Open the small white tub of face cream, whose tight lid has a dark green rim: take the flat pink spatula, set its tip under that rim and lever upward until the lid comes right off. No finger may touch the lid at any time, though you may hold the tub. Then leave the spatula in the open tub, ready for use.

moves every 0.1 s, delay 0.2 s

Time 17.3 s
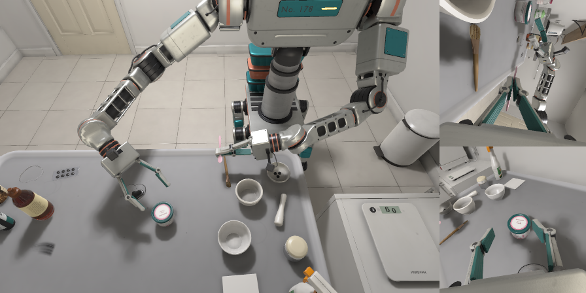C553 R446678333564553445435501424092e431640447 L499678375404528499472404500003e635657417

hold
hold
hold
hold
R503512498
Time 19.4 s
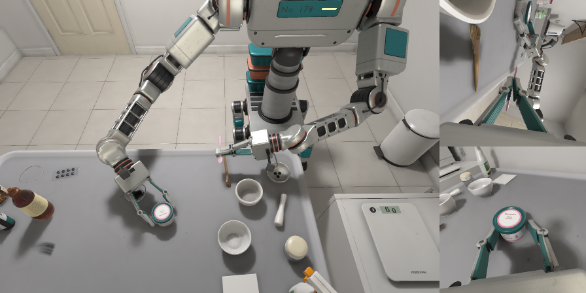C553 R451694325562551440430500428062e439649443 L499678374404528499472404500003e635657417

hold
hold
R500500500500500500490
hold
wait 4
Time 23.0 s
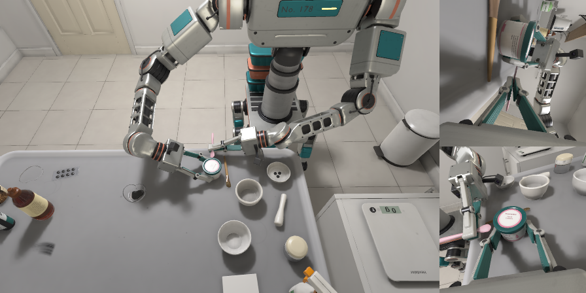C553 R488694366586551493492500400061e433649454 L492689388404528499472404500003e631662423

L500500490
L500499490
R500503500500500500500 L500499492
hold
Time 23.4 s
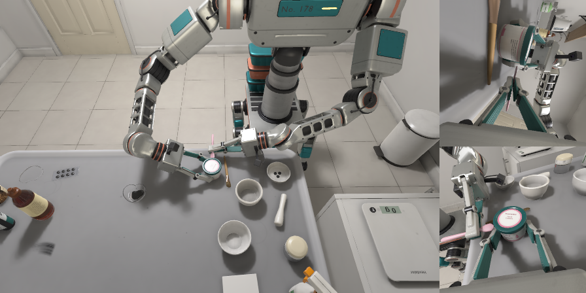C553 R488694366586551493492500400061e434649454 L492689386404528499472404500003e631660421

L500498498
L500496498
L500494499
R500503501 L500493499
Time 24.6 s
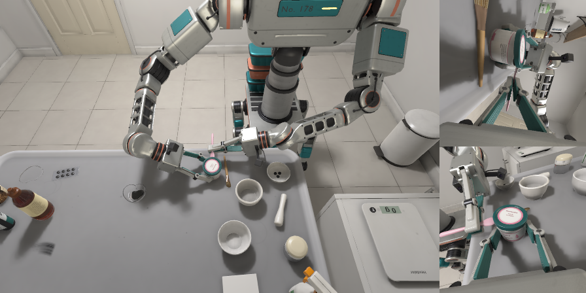C553 R488694366586550493492500400061e434649454 L492685384404527499473404500003e631658419

hold
R500503500500500501538
hold
hold
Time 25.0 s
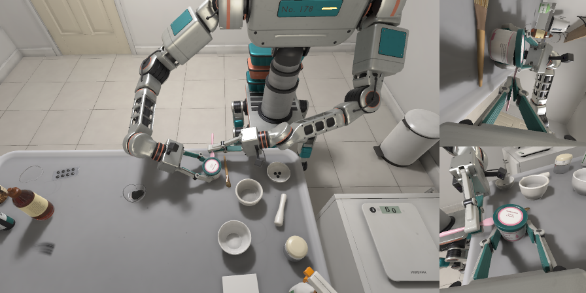C553 R488694366586550493492500400061e434649454 L492685384404528499472404500003e631658419

hold
hold
hold
R495498501 L500499500503499500500
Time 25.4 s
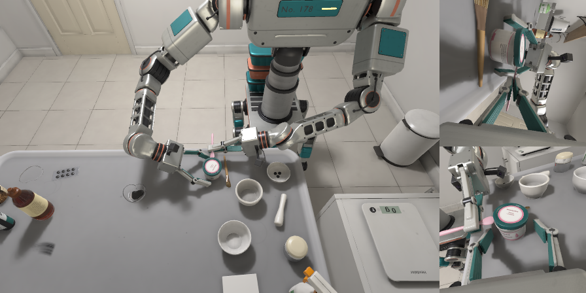C553 R488695366586551493492500400100e434649454 L492685384404528499472404500003e631658419

R481491502 L499496499510497500500
R465481503 L498492498518494500500
R454468504 L497490497524493500500
R452457504 L496489495526492500500
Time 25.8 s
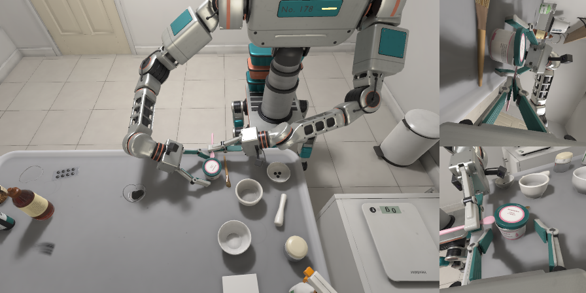C553 R487694366586551493492500400100e433649454 L492685384404528499473404497003e631658419

R457448504 L497489492526491500500
R466448503 L497490488524490501500
R479462502500499500500 L497491484522489501500
R490479501 L496492480520488501500
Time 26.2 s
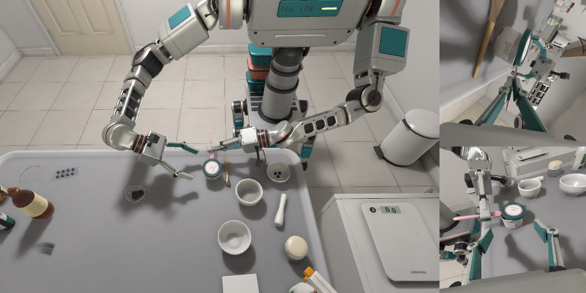C553 R472682367586551493492500400100e428640455 L491682382404528498474408469003e631655417

L496493475518487501500
L496495472516486501500
L496496467514485502500
L496497465512485502500
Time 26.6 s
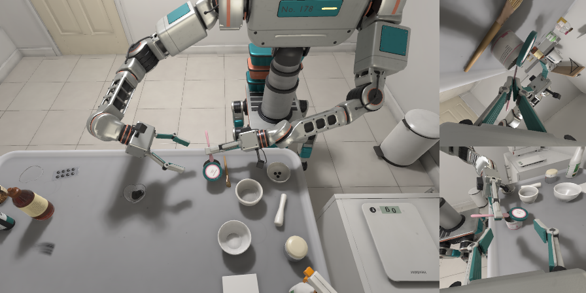C553 R467673368586551493492500400100e425635455 L490679377404528493481418446003e629652415

R500500500 L496499462509485502500e488483493
L496499462506485501500e486479491
L497500462503486500500e485475490
L498501466502488500500e485478492
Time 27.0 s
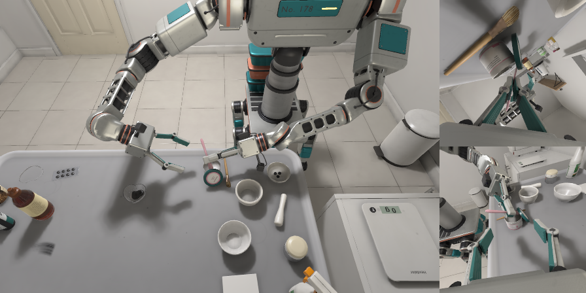C553 R467673368586551494493500400100e425635455 L489678366406527482492427433003e626648414

L498500476501492500500e489484495
L499501487e493492498
Le497497499
hold
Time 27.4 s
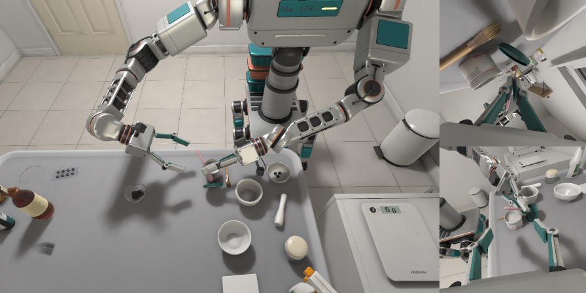C553 R467672368586551494493500400100e425635455 L488678356409528470501429430003e622642411

hold
hold
hold
hold
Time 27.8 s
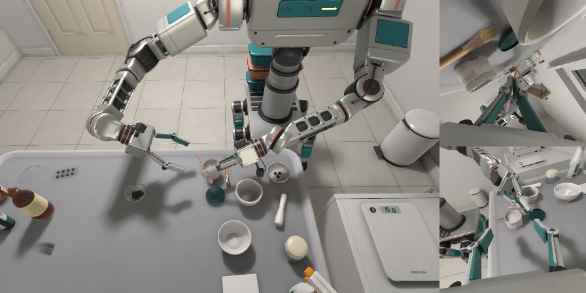C553 R467673368586551494493500400100e425635455 L488678354409528469502429430003e621641411

L500496517507503502500
R502502500500500500486 L500493533514505504500
R510509499 L501492544523506506500
R520518498 L503494543527505507500
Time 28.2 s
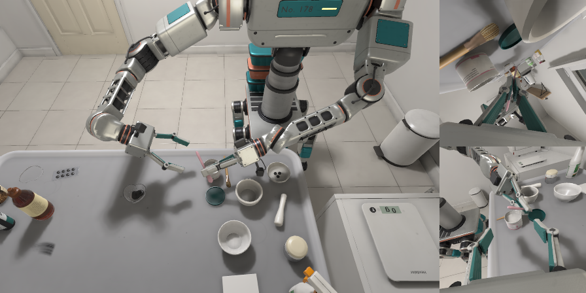C553 R467673368586551494493500400100e425635455 L488678356409528471502431428003e622641410

R527524497 L505503529527502506500
R530526497 L508512511524499505500
R530525497 L508518498518498504500
R530524498e511520500 L508520491513498503500e497519513
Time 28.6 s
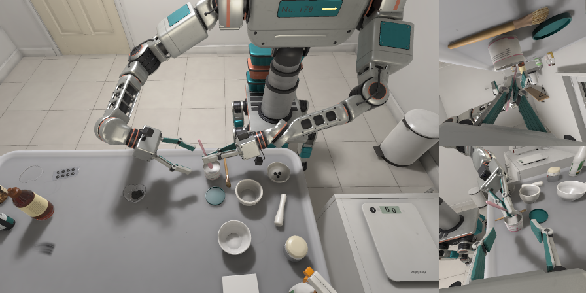C553 R473678367586551494493500400086e426637455 L488677368406528482503453412003e627644411

R528522497 L505515492e497511509
R526520498 L503508495504499501500e498504504
R523517498 L501503498501499500500e499501501
R519514499
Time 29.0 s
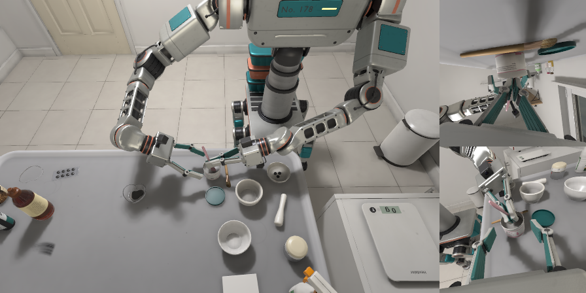C553 R482685367586551494493500400086e430643455 L491682366405527484506466406003e627650414

R513510499 L500501500
R507505499500500500470
hold
hold
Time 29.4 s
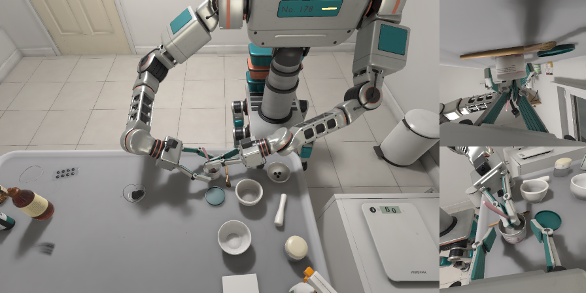C553 R488690366586551494493500400086e432647454 L491683366405528484507467406003e627651415

hold
hold
hold
hold
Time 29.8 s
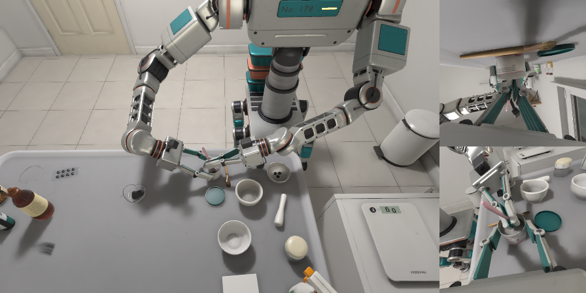C553 R488690366586551494493500400062e432648454 L491683366405528484507467406003e627650415

hold
R500500500500500500490 L500500500500500500510
hold
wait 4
L503496500
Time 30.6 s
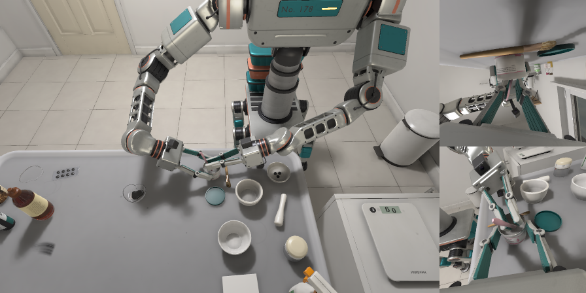C553 R488690366586551494493500400062e432648454 L491683366405528484507467406016e627650415

L509489501
L517480502500500500540
L524472503500500500540
L529467504500500500540
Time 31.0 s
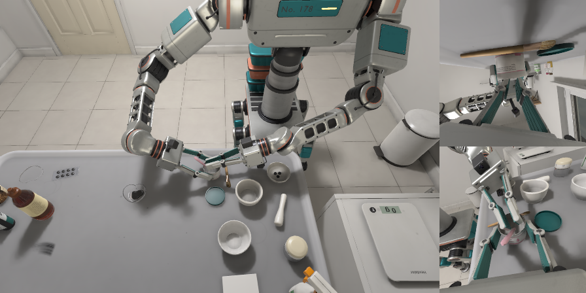C553 R488690366586551494493500400062e432648454 L492682366405528483507467406016e628650414

L533463505500500500540
R497495497500502500500 L535460507501501500534e545458478
R493487493500504500500 L538456508501501500500e547473487
R484481483500509500500 L533462508e540489496
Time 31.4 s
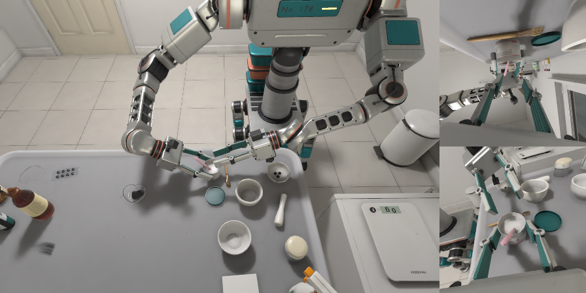C553 R488690366586551494493500400062e432648454 L500672367405527483507466406056e640638405

R473481471500514500500 L522473505e527495499
R462486459500520500500 Le512497499
R454493451499524500500
R451497447499526500500
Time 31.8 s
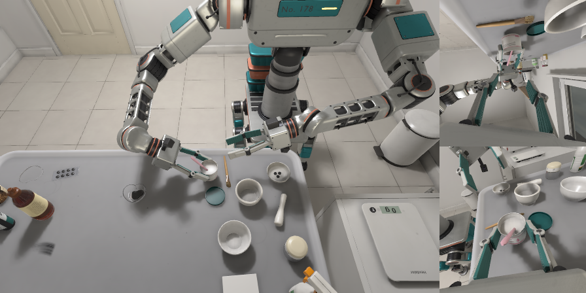C553 R485685362585551487485500401062e432646454 L510660369405528484507467406070e653632403

R450498446499527500500
R451499447500527500500
R451501449500526500500
R455504453500524500500
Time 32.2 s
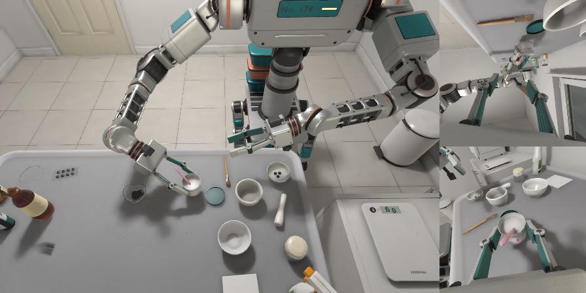C553 R470684346579551466460500408062e433646451 L511659369405528484506467406070e654631402

R461509460500521500500
R470514469499516500500
R480518479499511500500
R489516487500507500500
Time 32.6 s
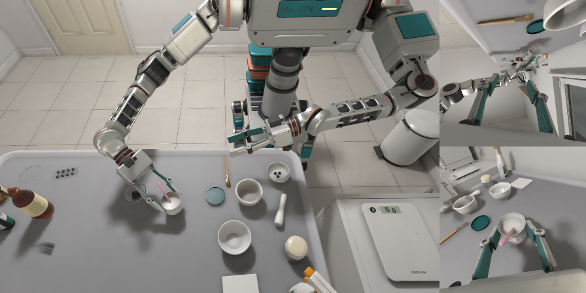C553 R456685331568551447438501422062e435646446 L511659369405528484506467406070e654631402

R495511494
L500500501
hold
hold
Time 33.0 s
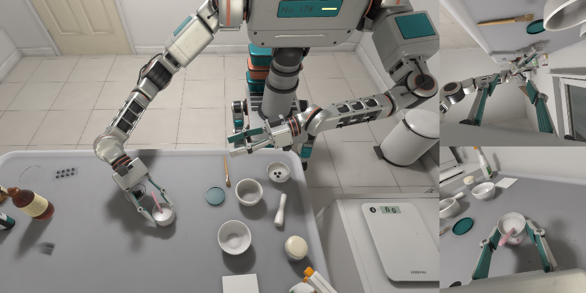C553 R451690325562550440430501428062e438647444 L511659369405528484506467406070e654631402

hold
R500501500500500500530
hold
hold
hold
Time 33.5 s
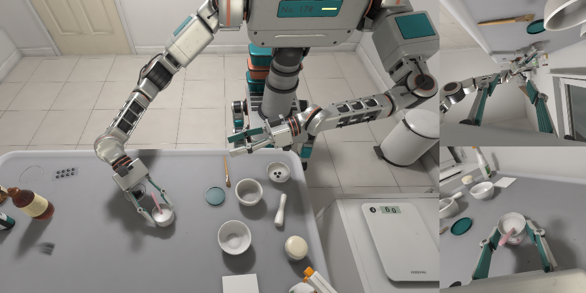C553 R451690325562551440430500429062e438648444 L511659369405528484506467406070e654632402

hold
hold
R498499502
R491495509
R482490518
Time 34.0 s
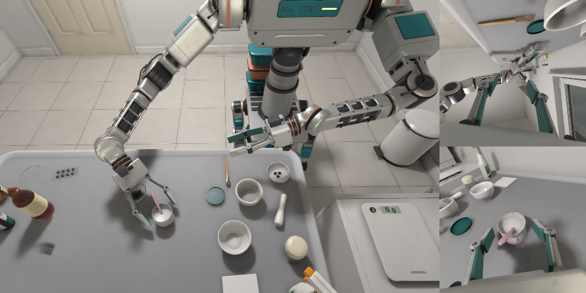C553 R451690325562551440430500429092e438648444 L511659369405528484506467406070e654632402

R474483526
R469477531
R466470534e477486530
R466464535
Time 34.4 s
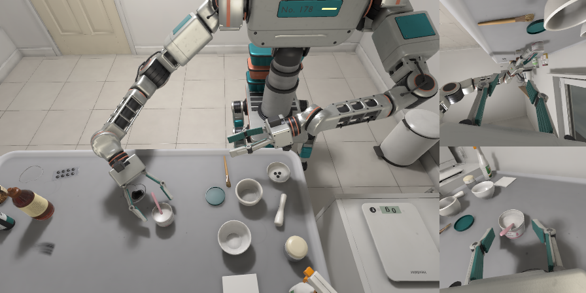C553 R446688329561551440430500429092e435646448 L511659369405528484506467406070e654632402

R467458534
R470456530
R479466521500499500500
R489480512
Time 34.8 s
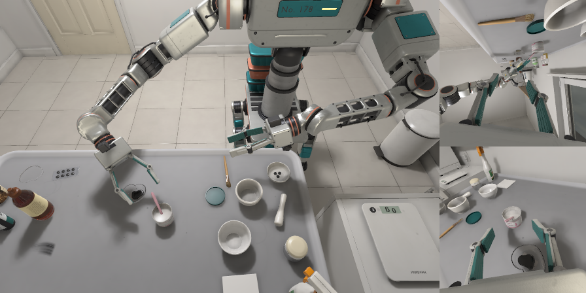C553 R435677340561551439430500429092e427641458 L511659369405528484506467406070e654631402

hold
hold
hold
hold
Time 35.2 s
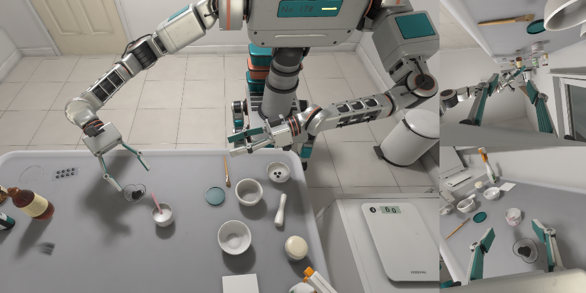C553 R430669345562551440430500429092e423636462 L511659369405528484506467406070e654632402

hold
hold
hold
hold
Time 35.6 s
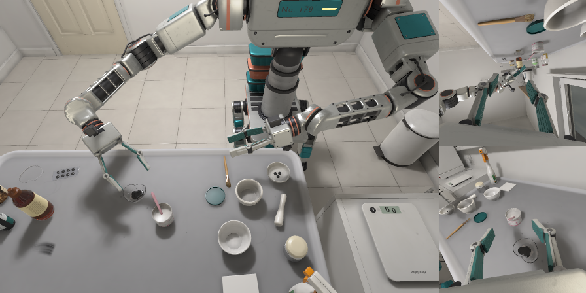C553 R430669345562551440430500428092e423636462 L511659369405528484506467406070e654632402

hold
hold
hold
hold
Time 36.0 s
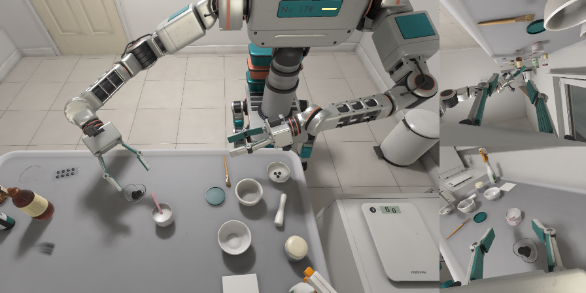C553 R430669345562551440430500428092e423636462 L511659369405528484506467406070e654632402

done
